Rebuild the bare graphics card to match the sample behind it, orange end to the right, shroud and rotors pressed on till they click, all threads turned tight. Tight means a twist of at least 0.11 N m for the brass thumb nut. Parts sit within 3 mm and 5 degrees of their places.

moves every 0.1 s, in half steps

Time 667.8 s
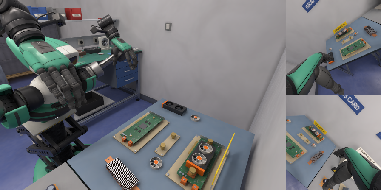C528 R448544335500600500586500450096t515488623i521606624m504606625r487607622l472604602e364549326 L474557437500600500413500549096t515512623i521394624m504394625r487393622l472396602e457559517

hold
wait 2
R500502500e495496498 L500502500e498496505
Re492492497 Le495492509
Re489488496 Le494486511
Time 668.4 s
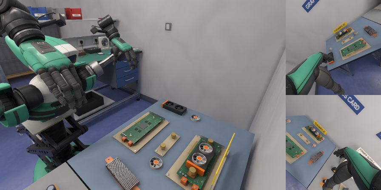C528 R449544335500600500586500450096t515488623i521606624m504606625r487607622l472604602e363548326 L474557437500600500413500549096t515512623i521394624m504394625r487393622l472396602e456558518

Re489488496 Le494486511
R500502500e488484497 Le492484512
Re486482497 Le490482513
Re483478496 Le489478516
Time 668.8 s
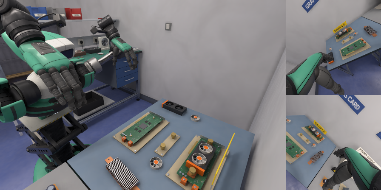C528 R449545335500600500586500450096t515488623i521606624m504606625r487607622l472604602e361545325 L474557437500600500413500550096t515512623i521394624m504394625r487393622l472396602e455555521

Re483476496 L500500500e488476516
Re481474497 Le486472517
Re481474497 Le486472517
Re480470498 Le486468517
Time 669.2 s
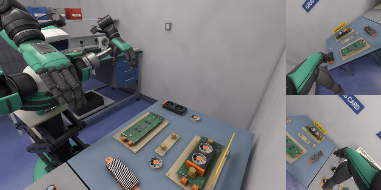C528 R449544335500600500586500450096t515488623i521606624m504606625r487607622l472604602e357539325 L474557437500600500413500550096t515512623i521394624m504394625r487393622l472396602e452550524

R500502500e480468498 L502502499e486468517
Re480466500 Le486466517
R498502501e480466500 Le486464517
Re480464500 Le484462518
